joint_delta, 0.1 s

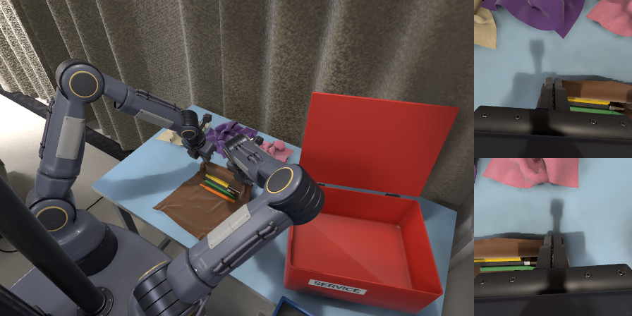R joints 17 46 44 102 -75 55 63, 531 -120 64, 31 0 -95, 1 -100 0, 2. L joints -24 42 -4 98 -39 36 49, 532 66 67, 31 0 -95, 0 -100 0, 2. Torso joints 515. Base. Camera -55 -451 868, 58 38 -72, 55 -84 0

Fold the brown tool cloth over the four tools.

R502486497520482487520499 L482489482520483487525499 B500500500
